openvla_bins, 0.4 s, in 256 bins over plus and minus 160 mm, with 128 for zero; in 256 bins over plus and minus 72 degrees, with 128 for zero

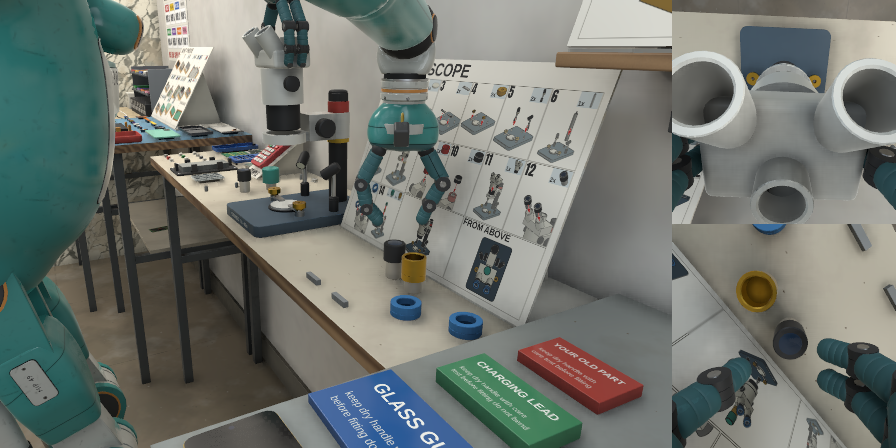R 86 -15 728, 0 95 30, -100 -3 9, 44, tips 0 -31 145, 12 30 146, -12 30 147. L -92 -287 927, 0 95 31, -47 -27 84, 92, tips 0 54 146, 12 -55 147, -12 -54 147. Base. Camera 305, 0 -95 -31

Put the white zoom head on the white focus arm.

128 128 128 128 128 128 89 128 128 128 128 128 128 128 128 128 128 135 131 128 128 128 155 128 128 128 128 128 128 128 128 128 128 128 128
